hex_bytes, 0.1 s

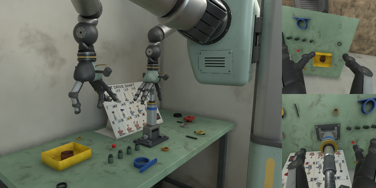R 55 205 1095, -1 100 -2, -64 -2 -77, 126, tips 0 -74 145, 23 102 129, 0 74 147, -23 102 129. L -172 159 722, 1 100 0, -59 1 -81, 74, tips 0 47 145, 23 -103 129, 0 -45 147, -23 -100 132. Base. Camera 423, 0 16 99, 100 0 0

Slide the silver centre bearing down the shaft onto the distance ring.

7FE8027988008008001108008298028008008008007D4801800800800800800800800800800683800800800800800800800800800800800800800800800
